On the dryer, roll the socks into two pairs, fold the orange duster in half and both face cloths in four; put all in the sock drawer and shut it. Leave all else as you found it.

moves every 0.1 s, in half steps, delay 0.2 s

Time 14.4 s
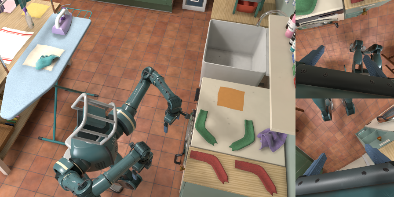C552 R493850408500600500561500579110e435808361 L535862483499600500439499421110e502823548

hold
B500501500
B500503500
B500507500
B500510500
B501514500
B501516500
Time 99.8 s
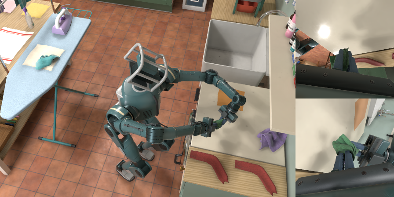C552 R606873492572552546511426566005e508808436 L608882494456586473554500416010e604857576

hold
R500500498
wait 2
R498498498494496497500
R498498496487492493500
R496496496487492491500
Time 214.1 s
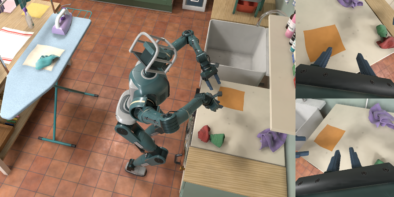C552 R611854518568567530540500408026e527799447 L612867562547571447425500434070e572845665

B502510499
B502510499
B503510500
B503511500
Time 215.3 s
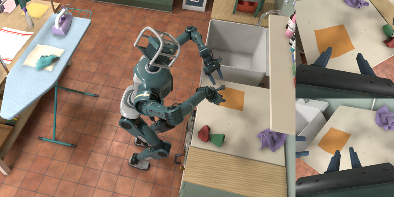C552 R617854530568567530540500408026e533799458 L618867574547571447425500434070e579845676

B501507500
B501506500
B501505500
B501503500
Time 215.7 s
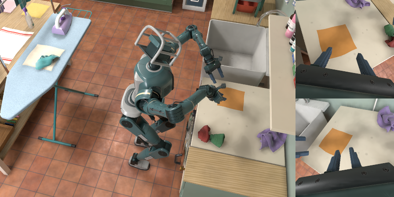C552 R619854533568567530540500408026e534799461 L619867577547571447425500434070e580845679

B501502500
B501502500
hold
hold
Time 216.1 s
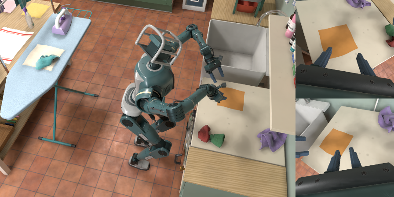C552 R619854534568567530540500408026e535799462 L620867578547571447425500434070e581845680

hold
B500501500
hold
B500502500
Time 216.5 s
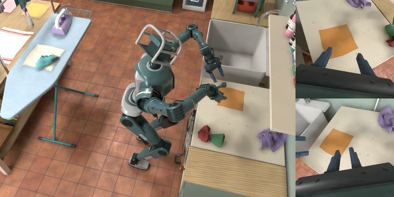C552 R620854534568567530540500408026e535799462 L620867578547571447425500434070e581845680

B501502500
B501503500
B501503500
B501504499
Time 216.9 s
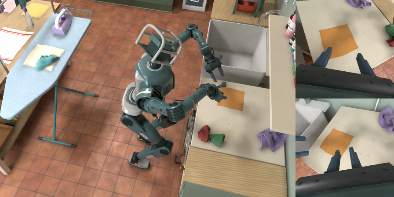C552 R620854535568567530540500408026e535799463 L620867579547571447425500434070e581845681

B501504499
B501504500
B501504501
B501505500
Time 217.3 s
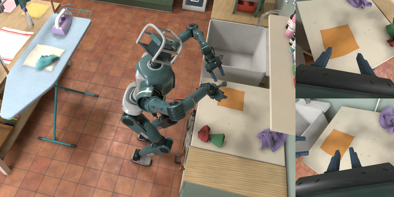C552 R621854536568567530540500408026e536799465 L621867580547571447425500434070e582845683

B501505500
B501505500
B501505500
B502505500
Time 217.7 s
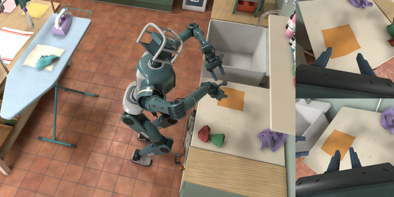C552 R622854538568567530540500408026e537799467 L622867582547571447425500434070e583845685

B502506500
B500499500
B498492500
B497487499
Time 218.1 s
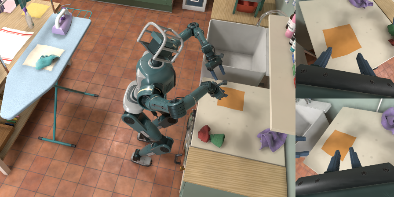C552 R622854539568567530539500408026e537799468 L622867584547571447425500434070e583845686

hold
hold
hold
hold
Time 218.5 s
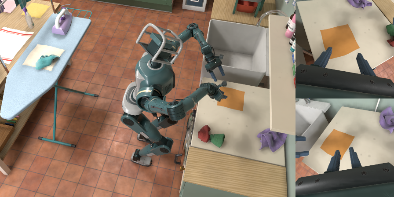C552 R620854536568567530539500408026e535799465 L621867580547571447425500434070e582845683

hold
hold
hold
hold
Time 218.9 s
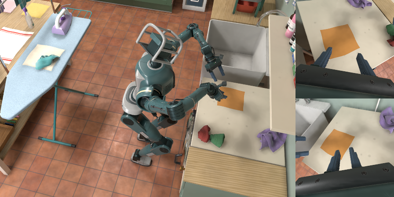C552 R620854536568567530539500408026e535799465 L621867580547571447425500434070e582845683

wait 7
B500499500
B499497500
B499495500
B499495500
L500500500500500500460 B500500500
R501508506 L504506504500500500460
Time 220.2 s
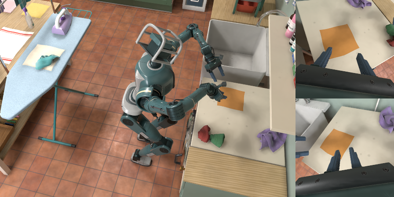C552 R620854535568567529539500408026e534799463 L620867579547571447425500434070e581845681

R502522516 L511514509500502500460
R503540524498498502500 L520524512500504500466
R504554532498498504500 L528532513500506500500
R505564540499498506500e548508533 L532540518502508502500
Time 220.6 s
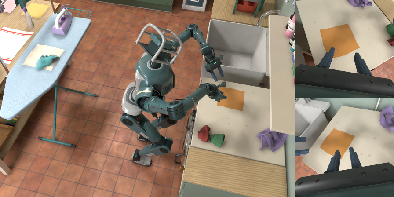C552 R620858537568567529540500408026e538799466 L622869580546571446424500435047e580846683

R505568540496498504500e552512534 L532542516502508502500
R504566534496496504500e550520530 L526542513502508500500
R504562530498496504500e545526525 L521542510500508500500
R505558526498498504500 L519540506500506502500
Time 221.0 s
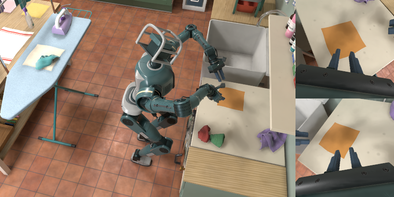C552 R621871545565570529541500409026e549802473 L628877583542572444420500439026e578849685

R506552519 L514538500
R506548515 L510536497500502500500
R507546511e529532509 L510536497
R509540509 L508534499
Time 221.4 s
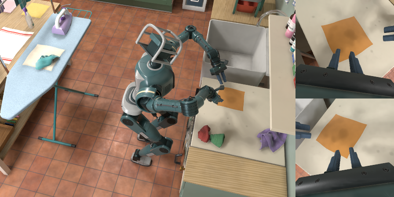C552 R622883550563572529542500409026e557809476 L632886584540572443418499443026e578852684

R511534507 L506530499
R508528503 L504524500
R506520501 L502516500
R504510500 L500510500
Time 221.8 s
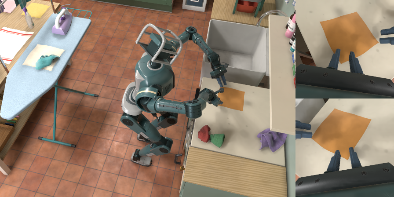C552 R624892552563572529542500409026e561815477 L633893584539572443418500443026e579854684

hold
hold
hold
L500500500
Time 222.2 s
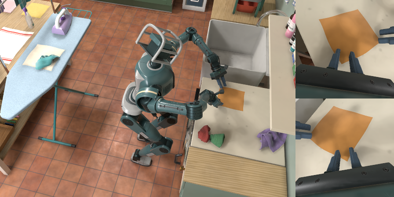C552 R625894552563572529542500409026e562816477 L633895584540572443418500443026e579855684

R500502500 L500502500
R500504500 L502506500502500500500
R500506500 L502508498
R502506502 L502506498
R502504502 L500506500
R500504502 L500506500
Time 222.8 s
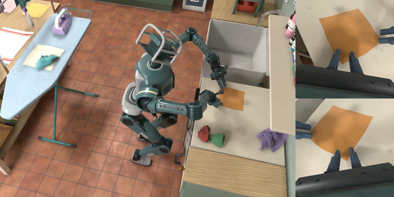C552 R625895552563572529542500409026e563817477 L634896584540572443418500443026e579855683

R500504500500500502500
hold
hold
hold
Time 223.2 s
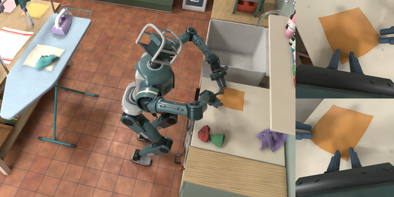C552 R625895552563572529542500409026e563818477 L634897584540572443418500443026e579856683

L500502500
L500506500
L500508500
L500508500
L500508500
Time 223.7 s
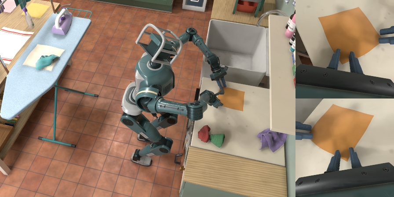C552 R625895552563572529542500409026e563818477 L634897584540572443418500443026e579856683

L500510500
R500500500
hold
hold
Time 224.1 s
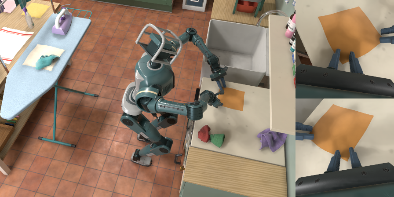C552 R625895552563572529542500409026e563818477 L634898583540572443418500443026e579856683

R500502500 L500512500
R500504500
R502506500 L500510500
R502508500
R500508500
R500508500
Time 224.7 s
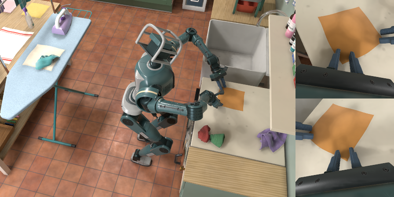C552 R625896552563572529542500409026e563819477 L634898583540571443418500443026e579856684

hold
R500508500
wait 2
R500508500500500502495 L500510500502500502495
R502508502 L502510498
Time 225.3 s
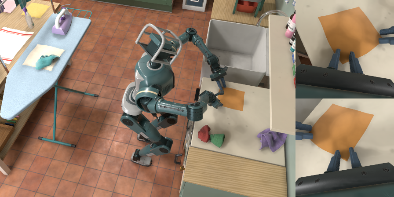C552 R625896552563572529542500409026e563819477 L634898583540571443418500443026e579856683

L502510498502500502495
R502510502498500500495 L504510498
R504510502 L504510500502498502495
R504510500500500502495 L504510500
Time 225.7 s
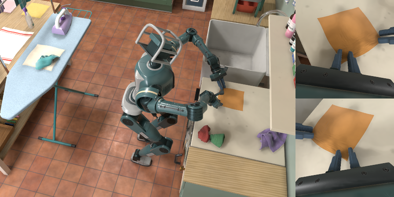C552 R626896553563571529542500409016e564820477 L634898583540572443418500443017e580856683

R504510500 L502510500502500502496
R504510500498500502496 L502510500
L504510500502500502497
R502510500498500502497 L504510498
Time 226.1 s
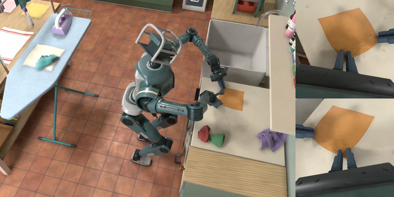C552 R626896553563571530542500409007e564820478 L634898582540572443418501443008e580856682

R504510500 L502510498500500502497
R504510500 L502510498
R504510500 L502510498
R504510502 L504510498
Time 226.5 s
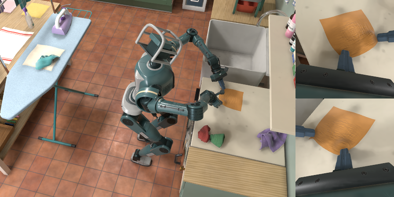C552 R627896553563572529542500409000e564820478 L634898582540572443418500443000e580857682

hold
hold
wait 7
R500504500500500502540 L502504500502498502540
R500498500500500502540 L500498500502498502540
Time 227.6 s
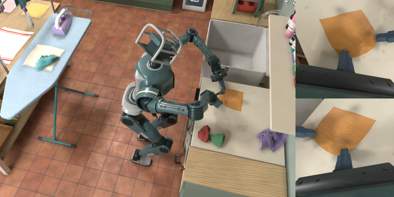C552 R627896553563572529542500409000e564820478 L635898581540572443418500443000e581857682

R502488500500500502540 L500488500500500500540
R502478500500500500533 L500476500500500500540
R500472498498498498500e489472505 L502472500502496500540
R498472496496494496500 L504472496502490502538
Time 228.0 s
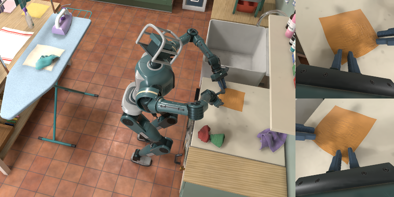C552 R627894554563572529542500409029e563818478 L635895582540572444418500442026e581856682

R494470487493490495500 L509474491503480506500
R491472475489488493500 L518476482505472507500
R487472457489486491500 L528478468505468507500
R480474446489486491500e455494445 L535480458505466507500
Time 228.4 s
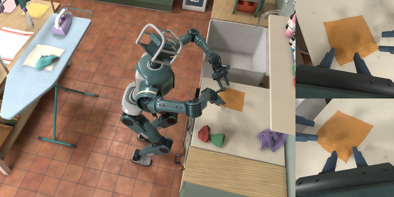C552 R626888551564571530548494412044e559811477 L637890579545575451427499432062e585854677

R474474431489486491500e444514422 L542480445507466507500
R471474421489486491500e434522415 L549482436507468507500
R470476415489486493500e423534414 L553484433505470507500
R470480417489488493500e420536423 L551486434505472505500
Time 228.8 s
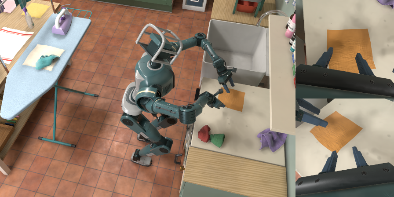C552 R621882536565569531556483419044e547813462 L646886568550580466445499416064e597852660

R474486433491490495500e433532441 L540490445504478504500
R482488452494492497500e449528460 L530494460502484502500
R491494475496496498500 L516498482
R497500492 L505500493500498500500
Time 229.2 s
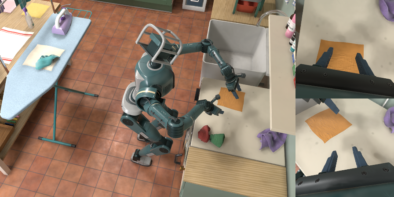C552 R615878522565569531561476424044e533820449 L654883557553582478460500408064e604849641

hold
hold
hold
hold
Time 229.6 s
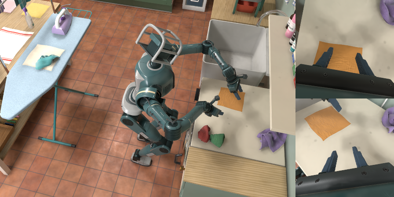C552 R615878521565569531561476425044e532820448 L655883556553582478461500408064e604849640

hold
R500502498
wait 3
B496502500
B485507500
B470514500
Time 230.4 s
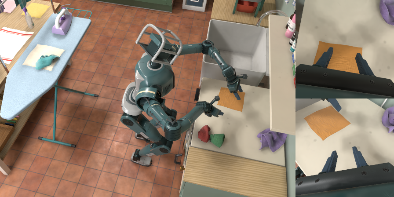C552 R615878520565569531561476425044e531820449 L655883556553582478461500408064e604849640

B459519499
R498496502 B457520499
B464517499
B477511500
